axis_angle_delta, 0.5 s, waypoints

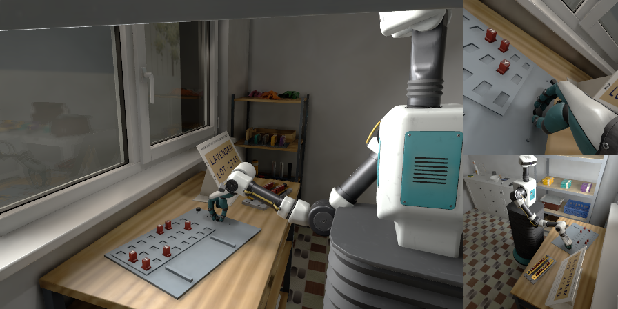R 607 -185 23, -1 0 -100, 98 -20 -1, 15, tips 15 30 124, 24 60 126, 6 61 126, -10 40 66, -22 39 59. Base. Camera 134 749 544, 40 -88 -25, -91 -41 2

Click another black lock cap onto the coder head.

position: 0.0 0.0 0.0; rotation: -0.32 -0.35 0.88 0.7; gripper: 0.0; thumb: 0.0 0.6 -0.1; index: 0.0 -0.4 0.0; middle: 0.0 -0.4 -0.1; ring: 0.0 0.0 -0.3; little: 0.1 0.1 -0.2
base: 0.0 0.0 0.0
